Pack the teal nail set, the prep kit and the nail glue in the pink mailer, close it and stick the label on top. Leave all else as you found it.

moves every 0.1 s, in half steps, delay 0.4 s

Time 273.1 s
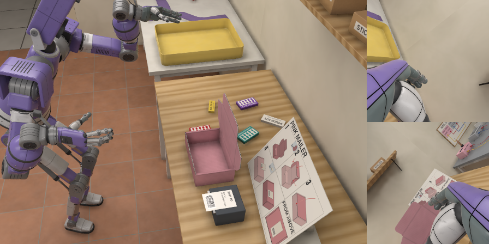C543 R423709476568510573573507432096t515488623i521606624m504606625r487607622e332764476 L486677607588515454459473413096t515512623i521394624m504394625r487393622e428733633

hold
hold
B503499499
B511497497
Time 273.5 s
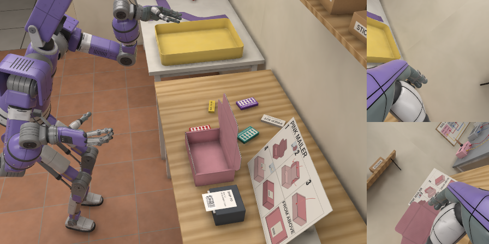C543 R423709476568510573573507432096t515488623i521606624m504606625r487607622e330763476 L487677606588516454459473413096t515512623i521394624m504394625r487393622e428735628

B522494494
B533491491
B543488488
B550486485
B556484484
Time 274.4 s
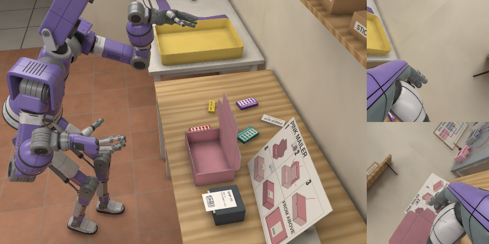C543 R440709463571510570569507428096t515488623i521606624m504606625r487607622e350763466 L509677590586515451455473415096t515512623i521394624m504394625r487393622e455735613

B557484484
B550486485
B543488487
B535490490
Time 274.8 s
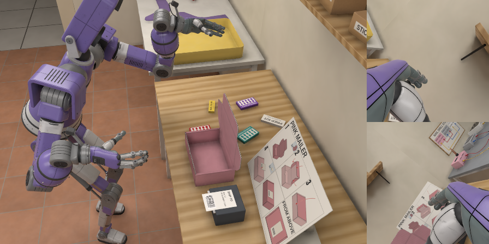C543 R460709446575510566565507425096t515488623i521606624m504606625r487607622e370763454 L536677570583515446451473417096t515512623i521394624m504394625r487393622e483735595

B526492493
B515496496
hold
hold
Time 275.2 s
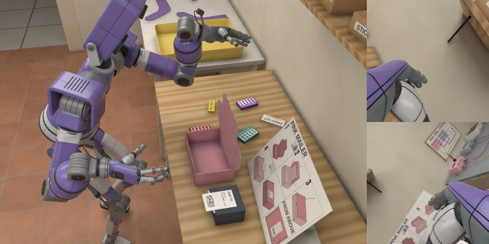C543 R475709432577510562562507422096t515488623i521606624m504606625r487607622e384763445 L557677552580516442447473419096t515512623i521394624m504394625r487393622e503735580

hold
hold
hold
hold
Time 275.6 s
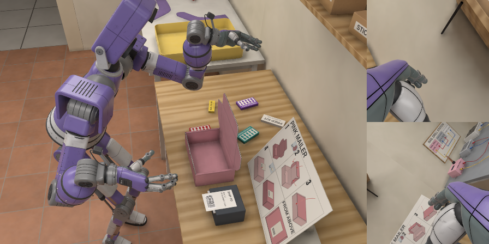C543 R479709428578510562561507421096t515488623i521606624m504606625r487607622e387763443 L562677547580516442447473420096t515512623i521394624m504394625r487393622e507735578

hold
hold
hold
hold
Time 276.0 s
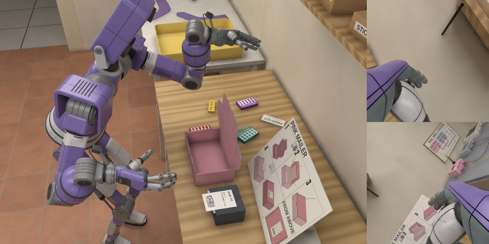C543 R479709428578510562561507421096t515488623i521606624m504606625r487607622e387763443 L562677548580515442447473420096t515512623i521394624m504394625r487393622e507735578

Li499500500m500510500r500504501
Li497500500m500534493r500524499
Li495500500m501554471r501558481
Li495500500m502547457r502558455
Lm502525463r503535450
hold
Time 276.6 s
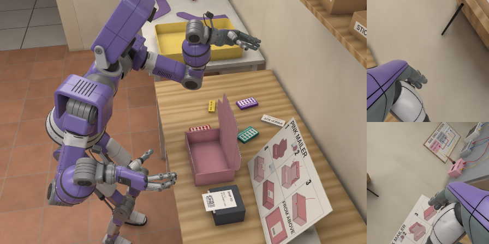C543 R479709428578510562561507421096t515488623i521606624m504606625r487607622e387763443 L561677547580515442447473420095t515512623i520394624m504409624r488402623e507735578

Lm500502493r501501490
Lm500500495r500500495
hold
L503512505503500501500t500496501i500509502
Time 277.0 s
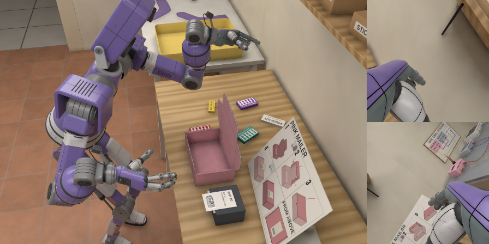C543 R479709428578510562561507421096t515488623i521606624m504606625r487607622e387763443 L561677547580515442447473420071t515512623i515395624m506456579r490460571e507735578

L514548520508502507500t500491502i500511502
L526580534514504511500t500489501
L529594539517504512500t500494500i500505500e467556555
L529592539515504513500t500497500i500504500e465550555
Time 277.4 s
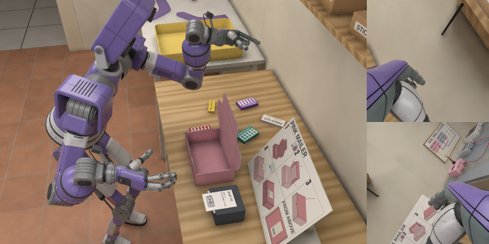C543 R479709428578510562561507421096t515488623i521606624m504606625r487607622e387763443 L562678548580516442447473420069t515511623i515397624m506456575r490460566e506735578

L528594538515504513500t500496500e462546553
L528592538517504512500t500495500i500503500m500500499r500500499
L529594539517504512500t499500500i500499500
L529592539515504513500t500499500i500501500
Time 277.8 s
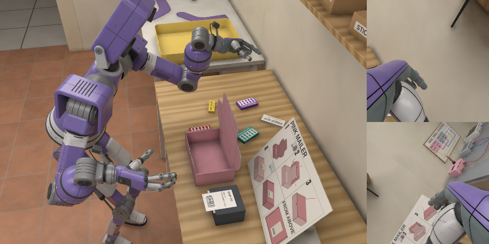C543 R479709428578510562561507421096t515488623i521606624m504606625r487607622e387763443 L568698556576530442446478419054t515501624i515408626m506456575r490460566e500747589

L530594537517504512500i500500499e465524542
L529590535517504512500i500501500m500500501r500500501e469518540
L528594538515504513500e471516535
L529594539515504513500e472512530
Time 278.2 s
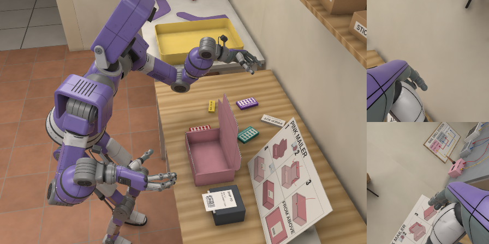C543 R479709428578510562561507421096t515488623i521606624m504606625r487607622e387763443 L574719564570544444445483418051t515499625i515409626m506456574r490460565e491755598

L528592538517504512500e477508525
L530592537517504512500e482506522
L530594537517504512500e487504518
L529592535515504513500e490500512
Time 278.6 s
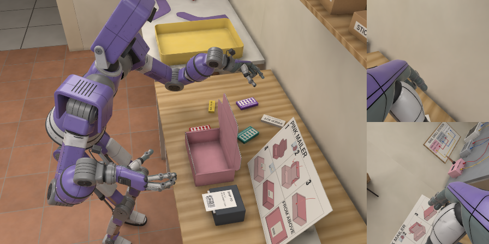C543 R479709428578510562561507421096t515488623i521606624m504606625r487607622e387763443 L580740573564556448444488418049t515497625i515410626m506456575r490460566e484758606

L527588531515502513500e496498506
L527584522517502512500
L527572504517504512500
L525562483517504512500
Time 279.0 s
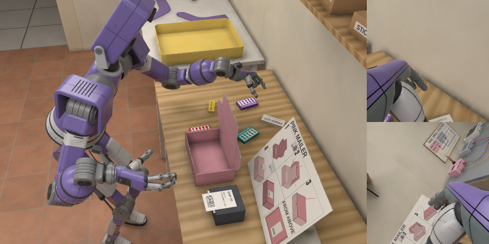C543 R479709428578510562561507421096t515488623i521606624m504606625r487607622e387763443 L586761581556568454442493419049t515497625i515410626m506456575r490460566e481759610

L524550463517504512500
L519536457514504511500
L510518475
L502504495503500501500
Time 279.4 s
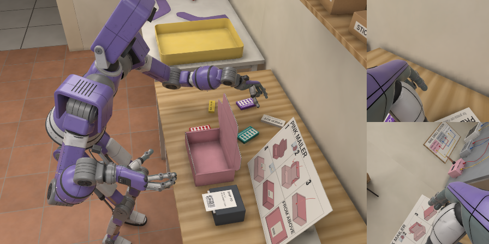C543 R479709428578510562561507421096t515488623i521606624m504606625r487607622e387763443 L592778583548579462440498420049t515497625i515410626m506456575r490460566e484758607

hold
L499500498
L504504496
L518516487
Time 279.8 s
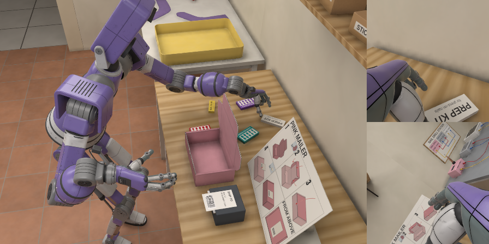C543 R479709428578510562561507421096t515488623i521606624m504606625r487607622e387763443 L594783577544583466439500421049t515497625i515410626m506456575r490460566e488757601

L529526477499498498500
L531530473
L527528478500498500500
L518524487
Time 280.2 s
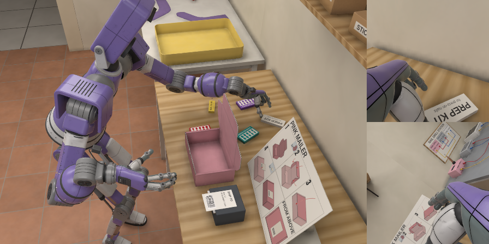C543 R479709428578510562561507421096t515488623i521606624m504606625r487607622e387763443 L596785576544583466439500421049t515497625i515410626m506456575r490460566e489757599

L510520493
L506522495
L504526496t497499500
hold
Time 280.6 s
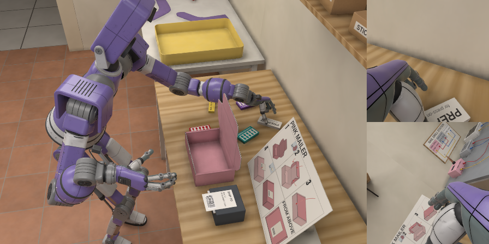C543 R479709428578510562561507421096t515488623i521606624m504606625r487607622e387763443 L602791571544583466440500420049t516498625i515410626m506456575r490460566e493755591

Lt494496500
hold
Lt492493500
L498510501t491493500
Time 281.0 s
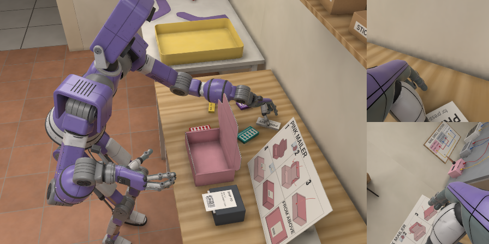C543 R479709428578510562561507421096t515488623i521606624m504606625r487607622e387763443 L603792570544582465439499421055t520503624i515410626m506456575r490460566e494754590

L500496500502500499500t490493500
L496484497500500500500t490493500
L482486496
L470494490502500499500t498499501
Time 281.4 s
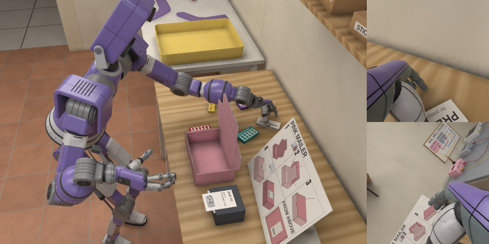C543 R479709428578510562561507421096t515488623i521606624m504606625r487607622e387763443 L603792570544583465440499420051t519499624i515410626m506456575r490460566e494754590

L466498486t504503501e479520517
L470502488502500499500t505504500e480516514
L480510492t505503500e486512507
L491514496
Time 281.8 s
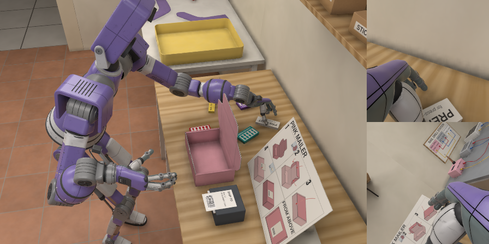C543 R479709428578510562561507421096t515488623i521606624m504606625r487607622e387763443 L599790569544583465440499420045t509493624i515410626m506456575r490460566e491757592

L496518497
L500516500
L500510500
hold
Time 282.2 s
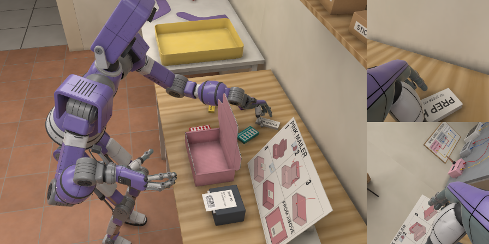C543 R479709428578510562561507421096t515488623i521606624m504606625r487607622e387763443 L595792567545583466440500420049t515497625i515410626m506456575r490460566e489759593

hold
Lt500498500i500503500
Lt500492500i500509500
Lt500490500i500511500
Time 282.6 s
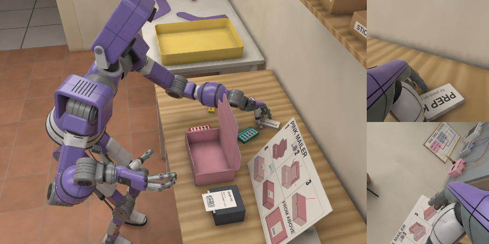C543 R479709428578510562561507421096t515488623i521606624m504606625r487607622e387763443 L595794567545583466440500420049t515497625i515410626m506456575r490460566e488760593

Lt500490500i500511500
Lt500491500i500511500
Lt500491500i500511500
Lt500491500i500506500
Lt500499499i500504499m500500499r500500499
Lt501494499i501509498m500500497r500500497
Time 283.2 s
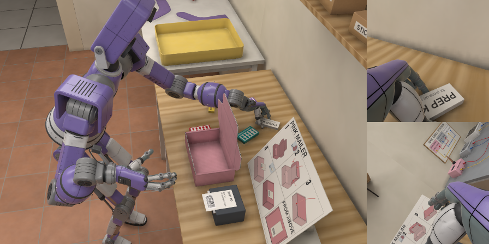C543 R479709428578510562561507421096t515488623i521606624m504606625r487607622e387763443 L595794567545583466440500420032t515487625i515423626m506456575r490460566e488760593

Lt501491498i502513497
Lt501489499i501511498m500500497r500500497
Lt501488498i501511498m500500497r500500497
Lm500500497r500500497
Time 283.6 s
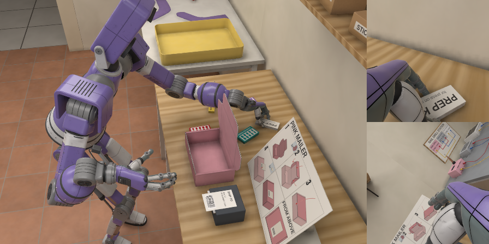C543 R479709428578510562561507421096t515488623i521606624m504606625r487607622e387763443 L595794567545583466440500420028t515485625i515427626m506456573r490460565e488760593

Lt501485498i502514497m500500497r500500497
Lt501486498m500500497r500499497
hold
Lt501489499i501511498m500500497r500499498
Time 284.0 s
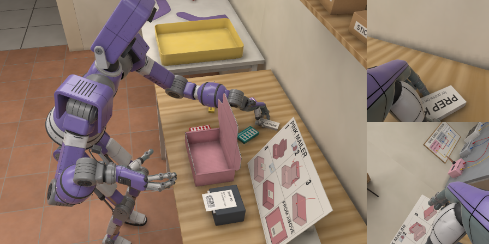C543 R479709428578510562561507421096t515488623i521606624m504606625r487607622e387763443 L595794567544583466440500420027t515484624i515428625m506456569r490460561e488760593

R500498500 L502498499i501512498m500500497r500499498
R500488500e493486499 L502486499e495494485
R498472501499500498500e486468498 L502468499499500498500t500493499i500508499m500499498r500499499e490482471
R498458501e486454498 L502452499501500497500i500507499m500499500r500499500e488466468
R497446499e489446492 L503444501t501493499m500500501r500500501e491456469
